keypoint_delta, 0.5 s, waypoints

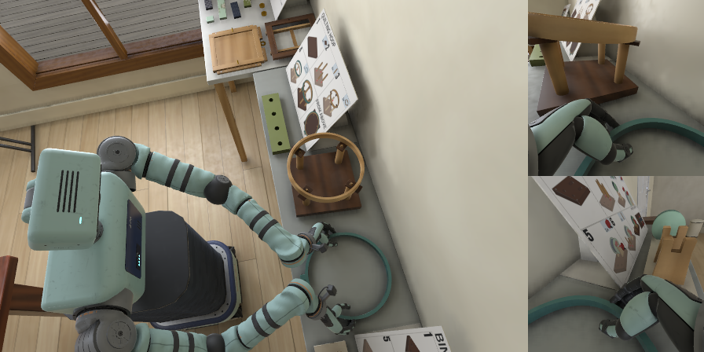R 143 1029 29, 68 67 30, 20 22 -95, 27, tips 13 21 105, 18 60 106, 4 60 106. L 120 1030 255, 72 67 -17, -3 -22 -98, 15, tips 13 -21 104, 12 -61 106, 5 -36 62. Base. Camera 1874, -9 90 43, 99 10 0

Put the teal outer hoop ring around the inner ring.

R498404511501504495499501504t500499500i500496499m500495499 L500405511499503502499501493t500500500i501508499m500499500 B500500500
